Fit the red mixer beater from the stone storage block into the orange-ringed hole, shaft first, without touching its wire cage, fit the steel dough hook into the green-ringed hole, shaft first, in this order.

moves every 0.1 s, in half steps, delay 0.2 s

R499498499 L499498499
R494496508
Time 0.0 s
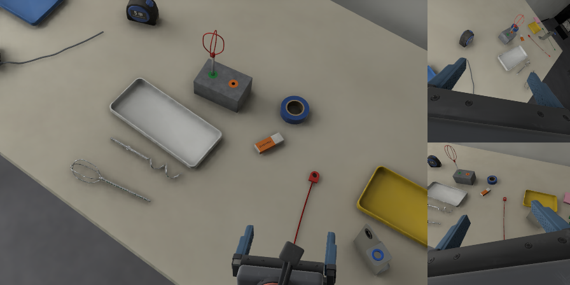C563 R528706319523552582597480485110e534773195 L397702450585552491508470405110e267748397

R485496522
R476496542
R470498556500500503500 L496496498
R463498571 L496496498
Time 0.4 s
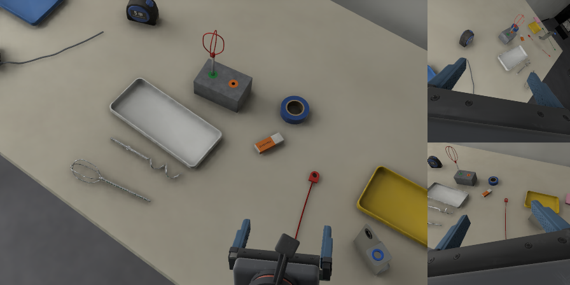C563 R525706324523552582597481485110e536771199 L397703450585552491508470405110e267748397

R455496584500502503500e510498606
R451496588e502504619
R451496590501500501500
R455496581501500501500
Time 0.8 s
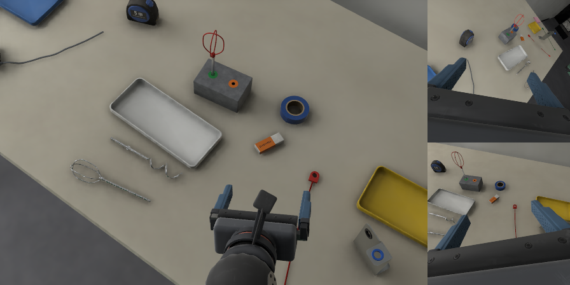C563 R517706340523553581597482484110e538769218 L397702450585552491508470405110e267748397

R463496568500500503500
R470496550500500503500 L499496496
R479496536
R487496521
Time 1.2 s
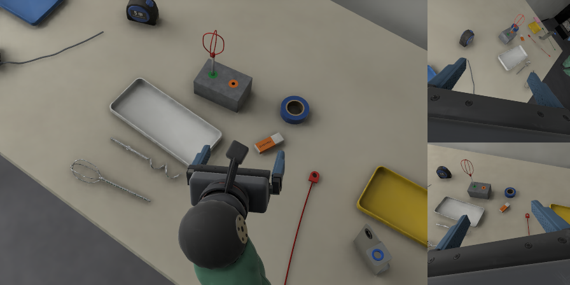C563 R510706355522554581597484484110e537769236 L396703450585552491508470405110e267748397

hold
hold
hold
hold
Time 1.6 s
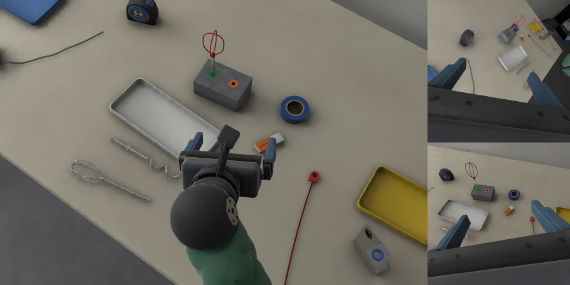C563 R508706359522554581597484484110e536769240 L396703450585552491508470405110e267748397

hold
R502496496
R502496493
L500496497
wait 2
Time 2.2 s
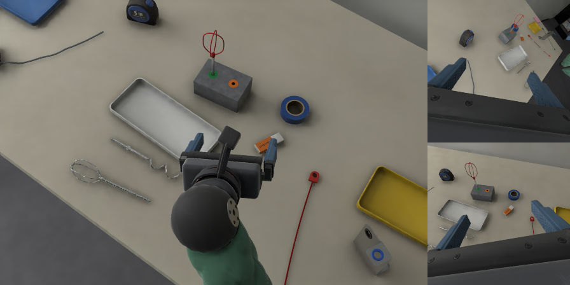C563 R508705358522554581597484484110e536769240 L396703450585552491508470405110e267748397

hold
Re507488490
R500496497e524462470
Re532444456
Re535438450
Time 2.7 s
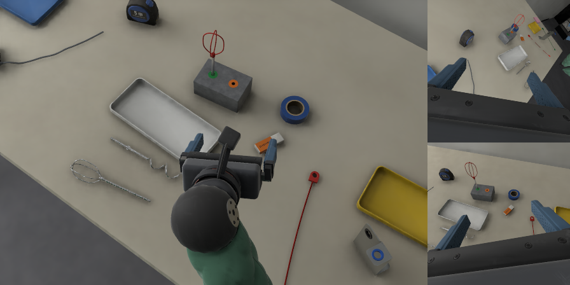C563 R508705358522554581597484484110e539765237 L397703450585552491508470405110e267748397

Re531440457
Re528440460
Re524440464
Re521440464
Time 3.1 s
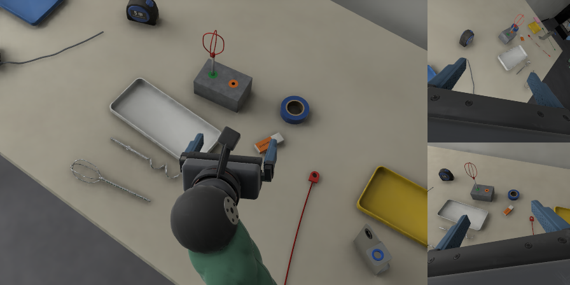C563 R508705358523554581597484484110e546751227 L396703450585552491508470405110e267748397

Re518442469
Re516444471
Re513446476
R499496499e512446478
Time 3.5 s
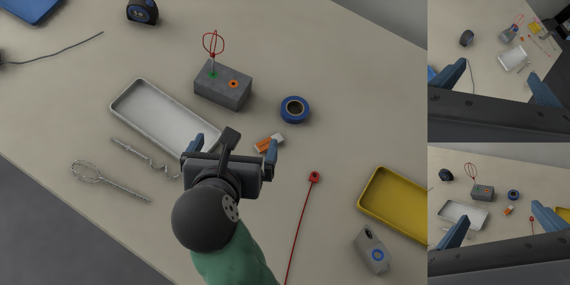C563 R508705358523554581597484484110e550739219 L397703450585552491508470405110e267748397

Re511450479
Re509452480
Re508454485
Re506454486
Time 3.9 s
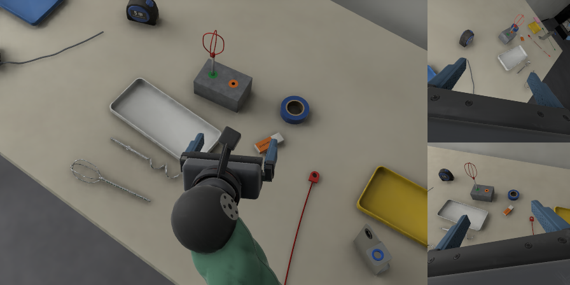C563 R508705358522554581597484484110e552727213 L397702450585552491508470405110e267748397

Re505460490
Re503458492
Re503460492
Re503464492
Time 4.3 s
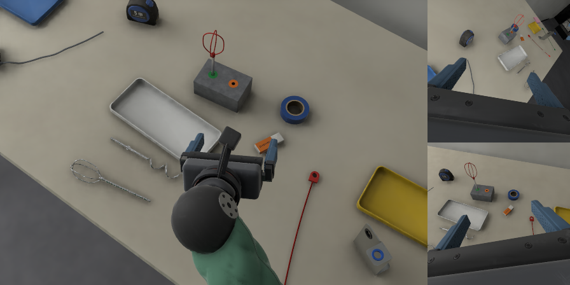C563 R508705358522554581597484484110e553717209 L397703450585552491508470405110e267748397

Re502468496
Re500468497 Le508502503
Re500466494
Re500468497 Le511502503
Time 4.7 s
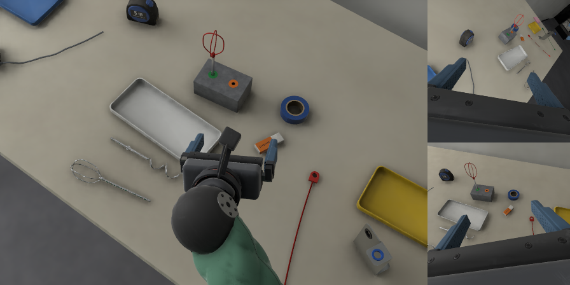C563 R508705358522554581597484484110e553709206 L397702450585552491508470405110e267748397

hold
hold
hold
hold
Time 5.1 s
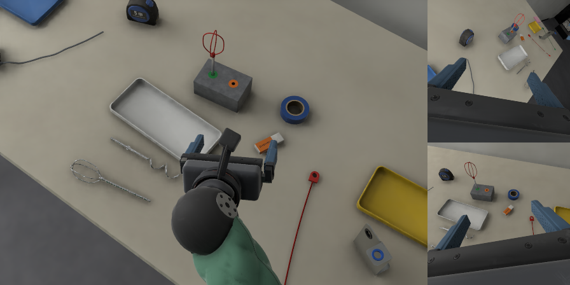C563 R508705358522554581597484484110e553705205 L397702450585552491508470405110e267748397

hold
R493506513501502501495
R486516532500504503485
R479530556501506504500
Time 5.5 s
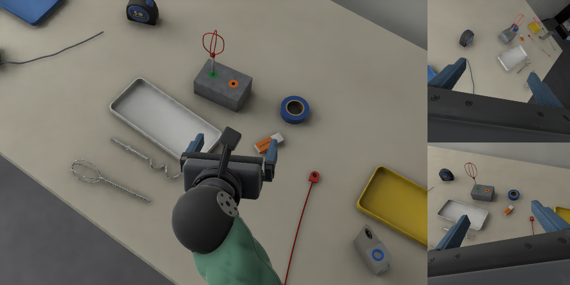C563 R508706359522553582597485483110e553705206 L397702450585552491508470405110e267748397

R472536570501508504487e503518593
R465548582500508506500e498524612 L499498499
R462550591501510507487e492528623
R460554595501510507500e486532626
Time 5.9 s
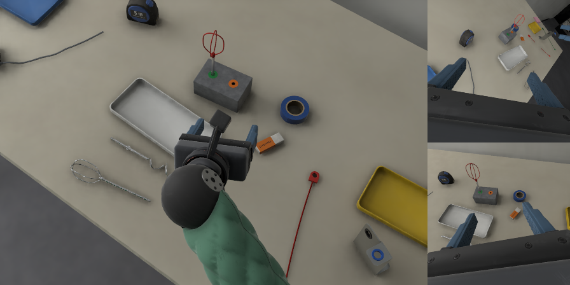C563 R503714373524554580597488479082e554708223 L397703450585552491508470405110e267748397

R462552594501510507488e482532618
R465554594501510507500
R469556595501510507487
R476556594501510507500 L500496497
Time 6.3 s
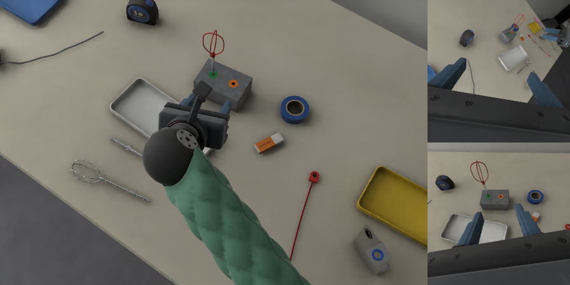C563 R495725393527555579596494472057e550714246 L396703450585552491508470405110e267748397

R485556592501510507491e468536594
R502550578501508507500
R515546566500506506500
R520534544500504503500
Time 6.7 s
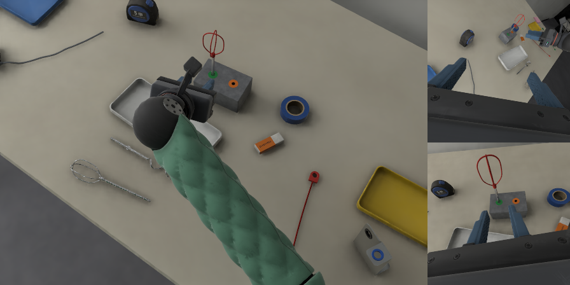C563 R492737412529557577594499465035e544721264 L396703450585552491508470405110e267748397

R515522530
R508510514
hold
hold
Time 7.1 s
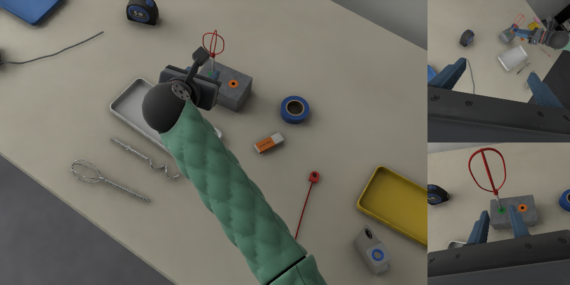C563 R495743420530558576593500464035e542724269 L396703450585552491508470405110e267748397

hold
R508506509500500500495
R515516522500500500489
R517524530
R516522532501500501496e486510526 L500496497
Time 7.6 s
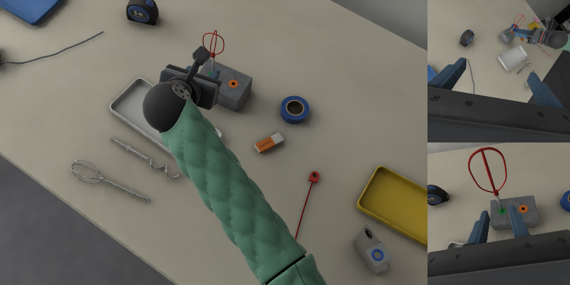C563 R496744421530558576593500464027e541725270 L396703450585552491508470405110e267748397

R515520527
R512514522
R505508511
R503500503501500499500
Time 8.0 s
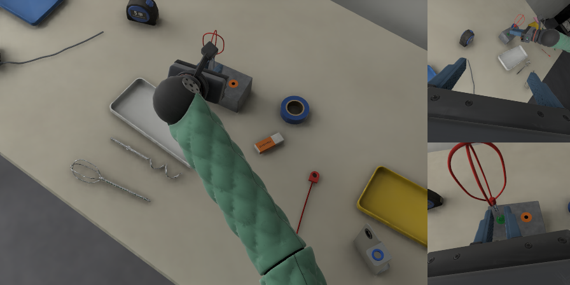C563 R499750428529558576593500464020e540726273 L396703450585552491508470405110e267748397

R500496497
R500496497500500500480
R500496497
hold
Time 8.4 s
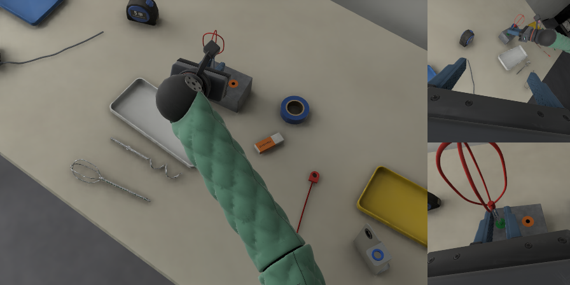C563 R500751429530557577593500464020e540727274 L396702450585552491508470405110e267748397

hold
hold
hold
R502494496
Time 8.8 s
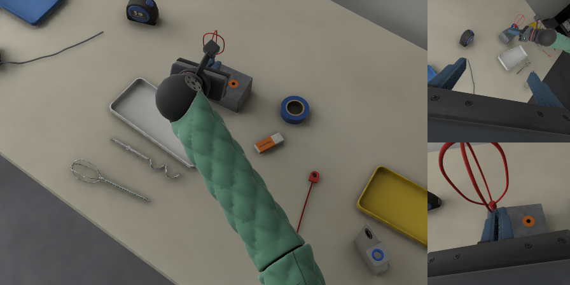C563 R499750429530557576593500464004e540727274 L396703450585552491508470405110e266748397

R502482496
R502466496
R502454496
R500450497
R502452496
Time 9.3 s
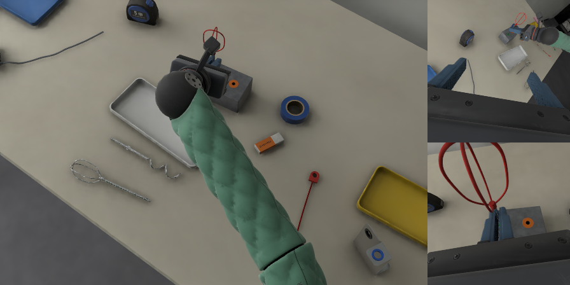C563 R499745429529557576593500464004e540725274 L396703450585552491508470405110e267748397

R506456495e498478510
R519462488
R533472480
R546488473
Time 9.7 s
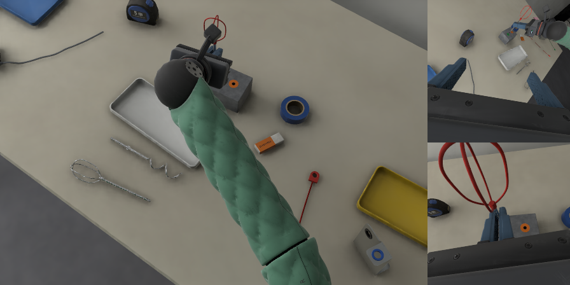C563 R501737428530557576593500464004e541720274 L396703450585552491508470405110e267748397

R549498473 L502496496
R537510478
R520516486
R506512495
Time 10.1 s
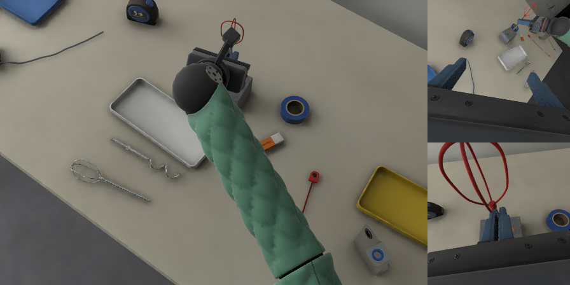C563 R510737424530557576593500464004e544720266 L396702450585552491508470405110e266748397

L499498499
hold
L500496497
hold
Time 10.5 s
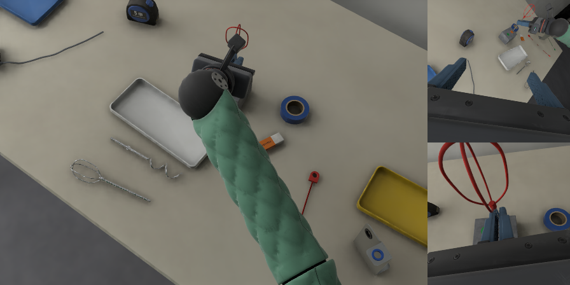C563 R511739423530557576593500464004e544721266 L396703450585552491508470405110e266748397

hold
R501496499
hold
R500498497
R500504497
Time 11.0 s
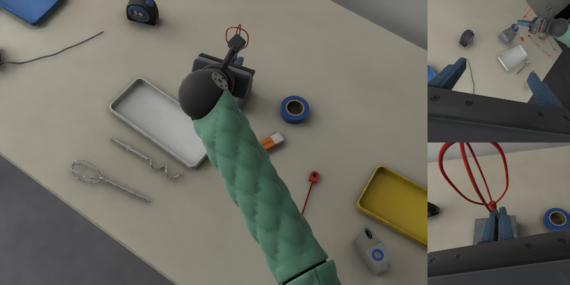C563 R511738423530557576593500464004e544721266 L396703450585552491508470405110e266748397

R500506497 L502496496
R501506499
R500506497
R500506497
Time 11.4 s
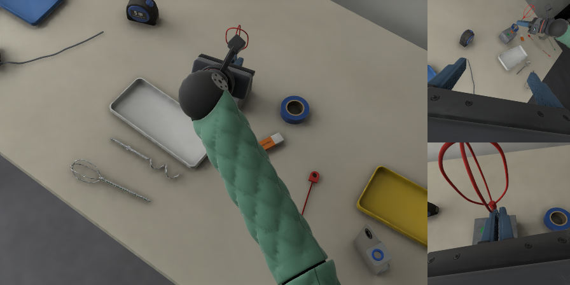C563 R511740423530557576593500464004e544722266 L396703450585552491508470405110e267748397

R500506497
R501506499
R501506499
hold
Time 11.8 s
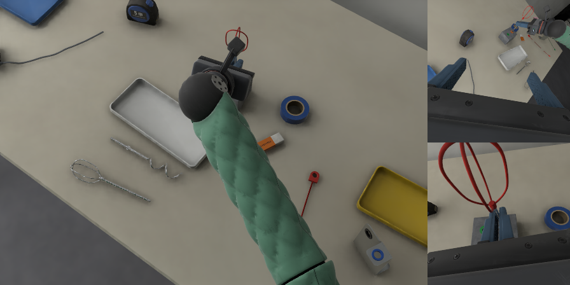C563 R511741423530557576593500464005e544723266 L396703450585552491508470405110e267748397

R500498497
hold
hold
hold
hold
